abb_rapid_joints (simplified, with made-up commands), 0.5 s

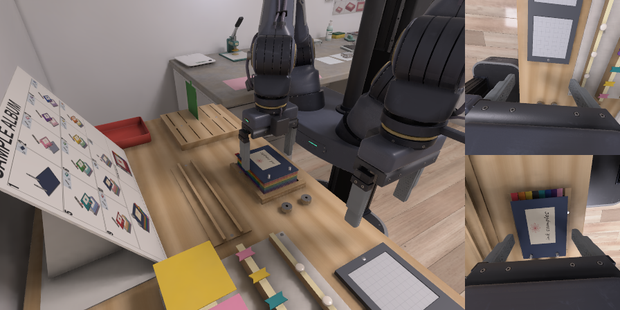R joints -49 57 -5 73 -11 65 142, 421 163 63, 0 0 -100, -100 -1 0, 106. L joints 15 11 -10 99 -18 63 -107, 390 416 114, 1 0 -100, 100 0 1, 100. Torso joints 384. Base. Camera 722 581 413, -37 -74 -56, -89 46 -2
T_ROB_R: MoveAbsJ [-49.1,57.4,-4.5,72.8,-10.9,64.9,141.7], v10, fine, tool0;
T_ROB_R: g_MoveTo 106.0;
T_ROB_L: MoveAbsJ [15.4,10.9,-9.8,98.9,-18.3,62.5,-107.4], v10, fine, tool0;
T_ROB_L: g_MoveTo 100.1;
Set_torso [384.0];
Set_base [0.0,0.0,0.0];

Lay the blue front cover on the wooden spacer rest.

T_ROB_R: MoveAbsJ [-49.0,58.3,-4.7,73.3,-10.9,63.7,141.7], v30, fine, tool0;
T_ROB_R: g_MoveTo 88.0;
Set_base [-0.1,0.0,0.0];
